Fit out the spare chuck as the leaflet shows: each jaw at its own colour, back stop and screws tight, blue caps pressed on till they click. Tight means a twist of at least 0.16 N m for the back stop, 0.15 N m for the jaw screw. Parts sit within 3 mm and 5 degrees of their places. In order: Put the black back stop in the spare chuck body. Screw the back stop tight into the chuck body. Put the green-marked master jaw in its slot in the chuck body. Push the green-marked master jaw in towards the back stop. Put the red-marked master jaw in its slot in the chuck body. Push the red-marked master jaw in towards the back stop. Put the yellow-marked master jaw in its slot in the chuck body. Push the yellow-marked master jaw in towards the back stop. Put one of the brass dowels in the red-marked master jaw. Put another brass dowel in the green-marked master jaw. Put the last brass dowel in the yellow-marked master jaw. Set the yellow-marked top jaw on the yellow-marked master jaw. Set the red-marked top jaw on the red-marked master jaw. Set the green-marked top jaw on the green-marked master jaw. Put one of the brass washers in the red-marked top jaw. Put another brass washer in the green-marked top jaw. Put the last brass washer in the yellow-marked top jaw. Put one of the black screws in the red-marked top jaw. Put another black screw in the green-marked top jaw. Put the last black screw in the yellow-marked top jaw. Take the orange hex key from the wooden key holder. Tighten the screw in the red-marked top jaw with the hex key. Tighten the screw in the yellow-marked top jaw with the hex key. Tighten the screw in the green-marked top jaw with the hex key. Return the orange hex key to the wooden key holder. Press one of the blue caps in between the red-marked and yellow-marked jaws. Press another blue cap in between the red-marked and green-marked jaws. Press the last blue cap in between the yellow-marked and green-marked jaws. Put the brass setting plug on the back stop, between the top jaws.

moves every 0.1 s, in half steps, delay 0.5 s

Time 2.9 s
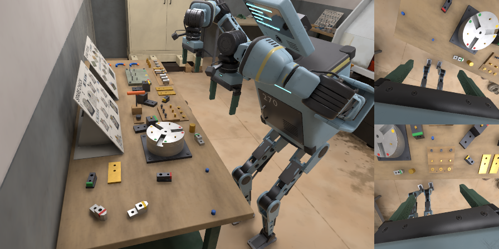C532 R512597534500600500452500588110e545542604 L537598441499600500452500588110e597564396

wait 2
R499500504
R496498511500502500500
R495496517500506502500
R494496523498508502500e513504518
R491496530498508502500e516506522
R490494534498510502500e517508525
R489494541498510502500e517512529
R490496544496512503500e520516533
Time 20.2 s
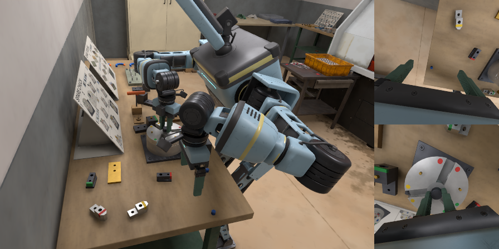C532 R487643465500600500572500431025e456595534 L510622374500600500472500596110e582589355

R500500502500616500500
R500500502500616498500
R500500502500618500500e500498500
R500500502500618500500
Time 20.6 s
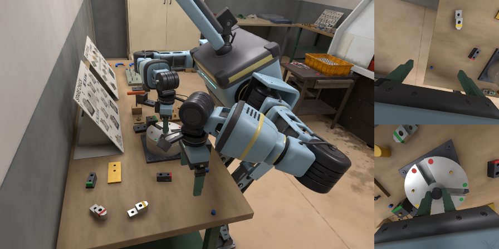C532 R487643465500600500493500400025e456595534 L510622374500600500472500596110e582589355

R500500502500616500500
R500500502500616500500e500496500
R500500502500616498500
R500500502500618500500
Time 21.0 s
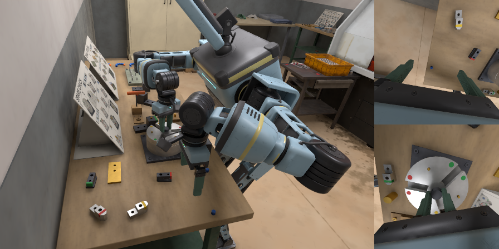C532 R487643465500600500420500441025e456595534 L510622374500600500472500596110e582589355

R500500502500618500500e500498500
R500500500500618498500
R500500500500616500500
R500500500500616500500e500496500
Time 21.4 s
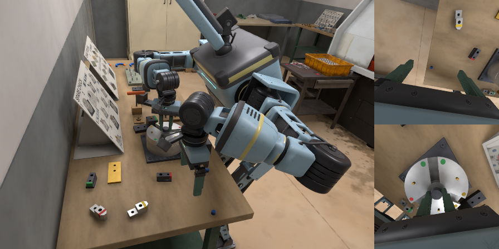C532 R487643465500600500403500523025e456595534 L510622374500600500472500596110e582589355

R500500500498618498500
R500500500498618500500
R500500500500616500500e500498500
R500500500500608500500
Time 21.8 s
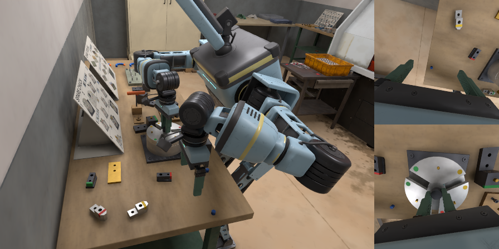C532 R488643465500600500455500589025e456595534 L510622374500600500472500596110e582589355

R500500500500568500500
R500500502500526500511
hold
hold
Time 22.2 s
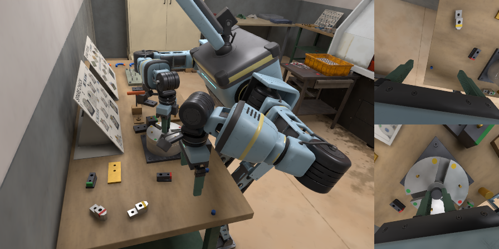C532 R488643465500600500539500592025e456595534 L510622374500600500472500596110e582589355

hold
R500500498500492500500
R500500500500452500500
R500500500500410500500
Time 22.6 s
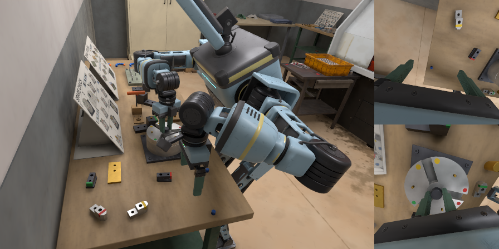C532 R488643465500600500573500568035e456595534 L510622374500600500472500596110e582589355

R500500500500392500500e498496502
R500500500500388500500
R500500502500386500500
R500500502500386500500
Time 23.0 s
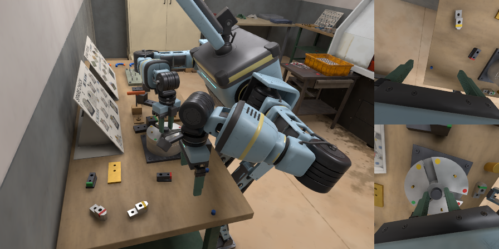C532 R488643465500600500569500573036e456595534 L510622374500600500472500596110e582589355

R498500500500386500500
R498500500500386500500e502496498
R500500500500388502500
R500500500500388502500
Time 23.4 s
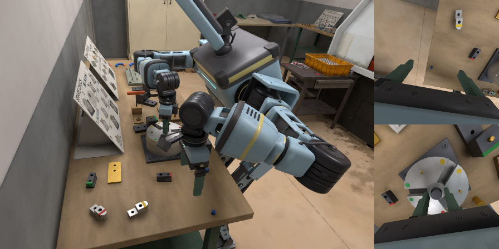C532 R488643465500600500496500600036e456594534 L510622374500600500472500596110e582589355

R500500500500386500500
R498500500500386500500
R498500500500386500500e500496500
R500500500500386502500
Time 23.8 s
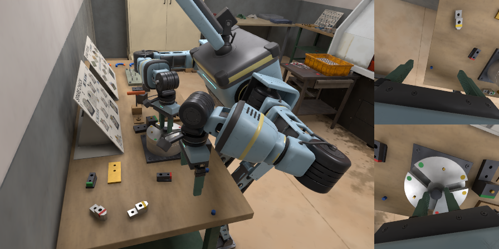C532 R487643465501600500422500563036e456595535 L510622374500600500472500596110e582589355

R500500500500386502500
R500500500500386500500
R500500498500386500500
R500500500500388500500
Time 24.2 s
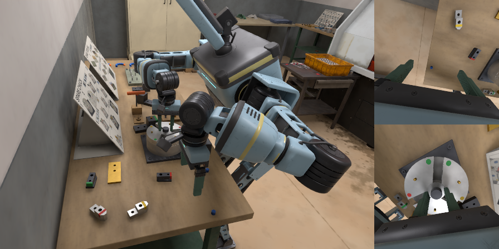C532 R487643465501600500401501484036e456595535 L510622374500600500472500596110e582589355

R500500500500388502500e500494500
R500500498500386502500
R500500498500386500500
R500500500500394500500
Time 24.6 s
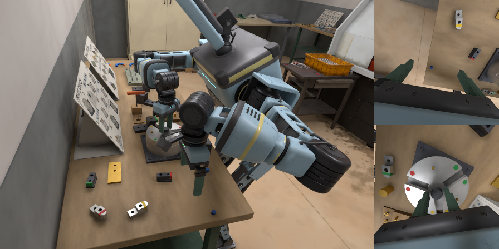C532 R487643465501600500447500415036e456595535 L510622374500600500472500596110e582589355

R500500500500434500500
R500500500500476500500
hold
hold
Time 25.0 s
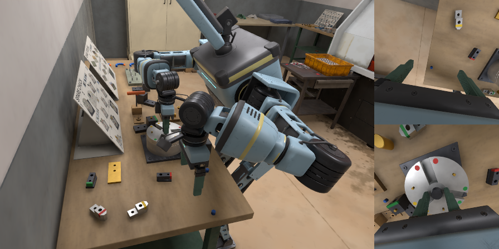C532 R487643465500600500528500404036e456595534 L510622374500600500472500596110e582589355

R500500500500500500463
hold
hold
hold
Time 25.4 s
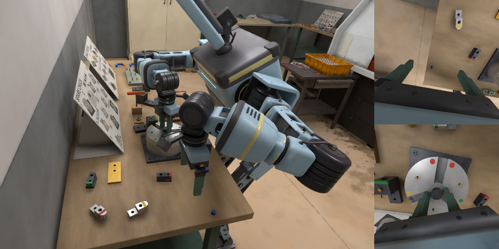C532 R487643465500600500563500423036e456595534 L510622374500600500472500596110e582589355

hold
hold
R498500500500548500500e498494502
R498500502500594500500
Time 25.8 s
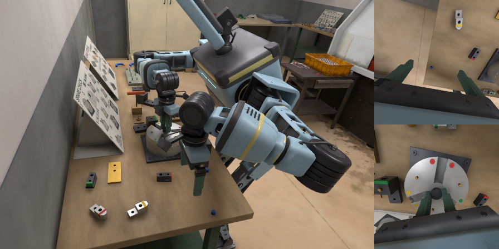C532 R487643465501600500563500423025e456596534 L510622374500600500472500596110e582589355

R498500502500612500500
R498500502500614500500
R498500502500614500500e499496504
R500500502500614500500
R500500502500614500500
R500500502500614500500e498500502
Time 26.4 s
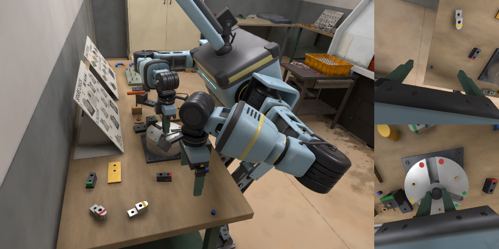C532 R487643465500600500524500403025e456595534 L510622374500600500472500596110e582589355

R500500502500614500500
R500500502500614500500
R500500502500614498500e499498504
R500500502500614498500
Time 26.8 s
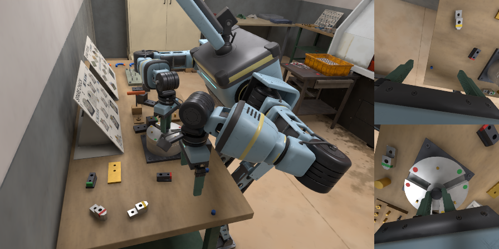C532 R487643465500600500443500418025e456595534 L510622374500600500472500596110e582589355

R500500502500614500500
R500500502500614500500
R500500502500612498500e499496504
R500500502500614498500
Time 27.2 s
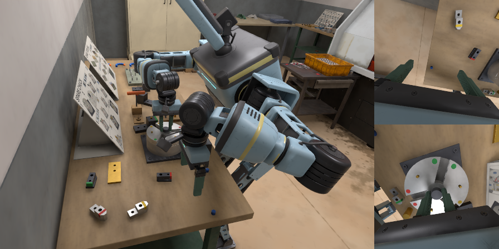C532 R487643465500600500401500488025e456595534 L510622374500600500472500596110e582589355

R500500502500614500500
R500500502500614500500
R500500500500614498500e500498500
R500500500500614498500
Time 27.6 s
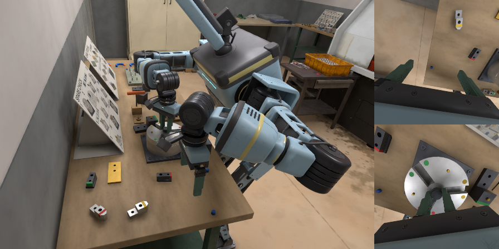C532 R488643465500600500425500566025e456595534 L510622374500600500472500596110e582589355

R500500500498614500500
R500500500500606500500
R500500500500566500500
R500500500500524500511
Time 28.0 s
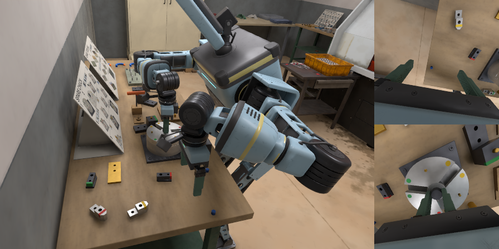C532 R488643465500600500500500600025e456595534 L510622374500600500472500596110e582589355

R500500500500504500500
hold
hold
R500500500500492500500
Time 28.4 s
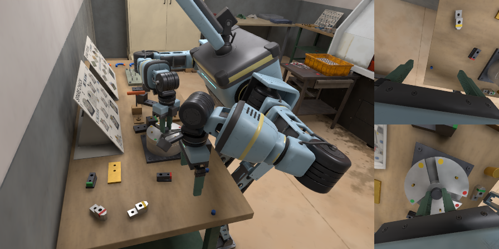C532 R488643465500600500571499571025e456595534 L510622374500600500472500596110e582589355

R500500502500454500500e500492500
R500500502500410500500
R500500500500390500500
R500500500500388500500
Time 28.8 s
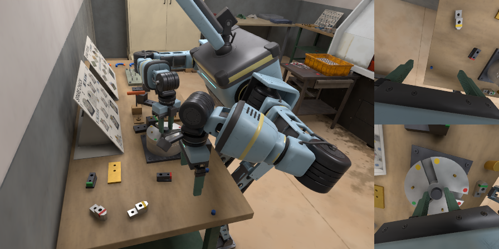C532 R488643465500600500574500568036e456595534 L510622374500600500472500596110e582589355

R500500500500388500500
R500500502500386500500e500496500
R500500502500386500500
R500500500500386502500
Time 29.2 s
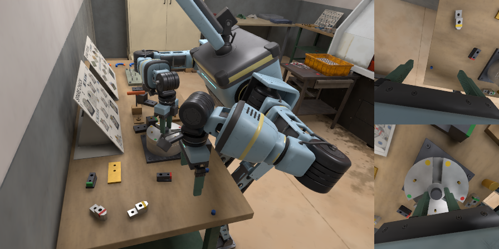C532 R488643465500600500538500593036e456595534 L510622374500600500472500596110e582589355

R500500500500386500500
R500500500500388500500
R498500500500388500500e500496500
R498500500500386502500
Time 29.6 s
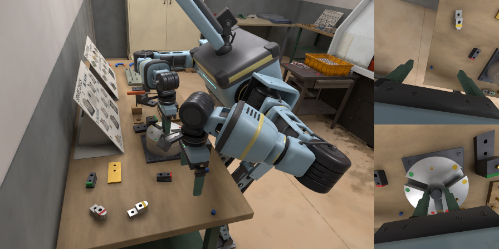C532 R488643465500600500456500590036e456595535 L510622374500600500472500596110e582589355

R498500500500386502500
R500500500500386500500
R500500500500386500500
R500500500500388500500e500496500
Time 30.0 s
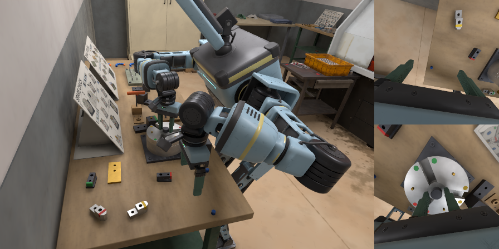C532 R488643465501600500404501527036e456596535 L510622374500600500472500596110e582589355

R500500498500388502500
R500500498500386502500
R500500500500386500500
R500500500500386500500
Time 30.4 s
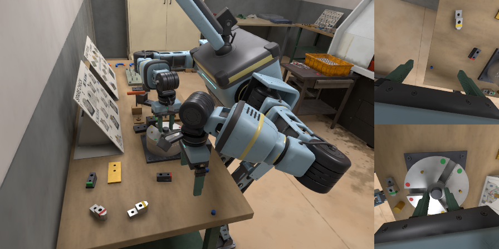C532 R487643465501600500416501446036e456595535 L510622374500600500472500596110e582589355

R500500500500386500500e500496500
R500500498500394500500
R500500500500434500500
R500500500500476500500
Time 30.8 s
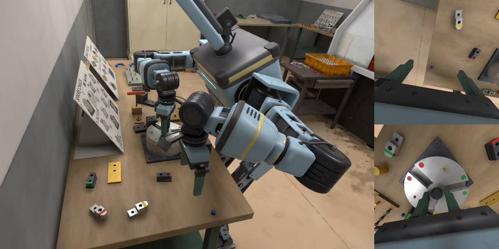C532 R487643465500600500485500401036e456595534 L510622374500600500472500596110e582589355

R500500500
hold
R500500500500500500463
hold
